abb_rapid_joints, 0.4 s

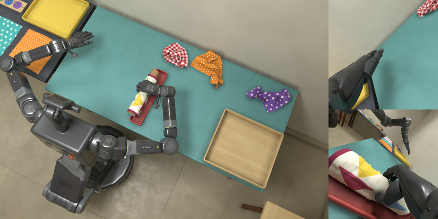R joints 63 60 -48 98 121 -75 -63, 458 -217 61, 0 28 -96, -1 96 28, 49, tips 16 12 124, 20 77 125, 4 76 126, -13 76 122, -28 72 109. L joints 87 59 -63 115 62 -77 43, 540 237 132, 9 -1 -100, -98 17 -9, 29, tips 56 -104 75, 27 -143 97, 4 -153 102, -17 -145 97, -40 -123 85. Torso joints 186. Base. Camera -3 -558 1626, 26 11 -96, 42 -91 1
T_ROB_R: MoveAbsJ [63.1,60.5,-48.2,97.7,120.9,-74.7,-62.9], vmax, fine, tool0;
T_ROB_R: g_MoveTo 49.4;
T_ROB_R: Set_thumb [16.0,12.1,124.4];
T_ROB_R: Set_index [20.3,76.7,125.2];
T_ROB_R: Set_middle [3.9,76.3,125.6];
T_ROB_R: Set_ring [-12.8,75.8,121.8];
T_ROB_R: Set_little [-27.7,72.1,109.1];
T_ROB_L: MoveAbsJ [87.0,58.9,-63.4,114.7,61.9,-76.6,43.3], vmax, fine, tool0;
T_ROB_L: g_MoveTo 29.4;
T_ROB_L: Set_thumb [55.6,-103.8,74.8];
T_ROB_L: Set_index [26.8,-143.3,97.1];
T_ROB_L: Set_middle [4.2,-153.1,102.2];
T_ROB_L: Set_ring [-17.4,-144.8,96.9];
T_ROB_L: Set_little [-39.7,-122.9,84.7];
Set_torso [186.1];
Set_base [0.0,0.0,0.0];

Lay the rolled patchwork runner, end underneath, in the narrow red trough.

T_ROB_R: MoveAbsJ [63.5,60.5,-48.3,96.9,120.5,-76.0,-63.5], vmax, fine, tool0;
T_ROB_R: g_MoveTo 34.7;
T_ROB_R: Set_thumb [16.3,31.6,121.8];
T_ROB_R: Set_index [20.3,66.8,123.7];
T_ROB_R: Set_middle [4.2,70.3,124.3];
T_ROB_R: Set_ring [-12.5,72.8,121.1];
T_ROB_R: Set_little [-27.6,72.5,109.1];
T_ROB_L: g_MoveTo 29.2;
T_ROB_L: Set_index [26.9,-143.3,97.1];
T_ROB_L: Set_middle [4.3,-153.1,102.2];
T_ROB_L: Set_ring [-17.4,-145.2,96.6];
T_ROB_L: Set_little [-39.5,-122.3,85.2];
